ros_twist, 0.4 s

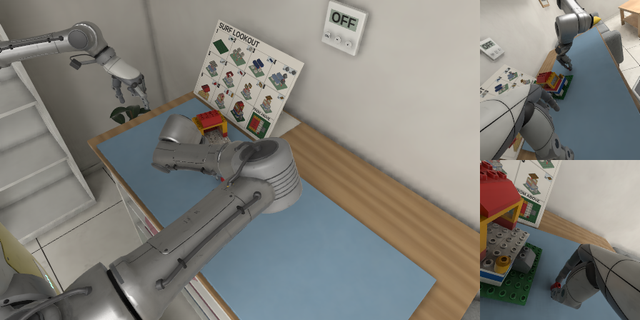R 627 9 839, 0 0 -100, 78 -62 0, 3, tips 16 36 134, 17 63 135, 7 47 79, -11 44 71. L 593 376 945, 0 0 -100, -41 91 0, 52, tips 11 -4 134, 16 -97 135, 7 -47 80, -11 -43 71. Base. Camera 182 -453 1585, 51 46 -73, 66 -75 0

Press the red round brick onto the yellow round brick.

right_twist: {linear: {x: 0.033, y: 0.124, z: 0.117}, angular: {x: 0.00, y: 0.00, z: 0.33}}
right_gripper: {position: 0.000}
right_thumb: {thumb_x: 0.005, thumb_y: 0.038, thumb_z: -0.018}
right_index: {index_x: 0.007, index_y: -0.032, index_z: -0.017}
right_middle: {middle_x: 0.000, middle_y: 0.001, middle_z: -0.010}
right_ring: {ring_x: 0.000, ring_y: 0.000, ring_z: -0.006}
left_twist: {linear: {x: 0.000, y: 0.000, z: 0.000}, angular: {x: 0.00, y: 0.00, z: 0.00}}
left_gripper: {position: 0.052}
left_thumb: {thumb_x: 0.000, thumb_y: 0.000, thumb_z: 0.000}
left_index: {index_x: 0.000, index_y: 0.000, index_z: 0.000}
left_middle: {middle_x: 0.000, middle_y: 0.000, middle_z: 0.000}
left_ring: {ring_x: 0.000, ring_y: 0.000, ring_z: 0.000}
cmd_vel: {linear: {x: 0.000, y: 0.000}, angular: {z: 0.000}}
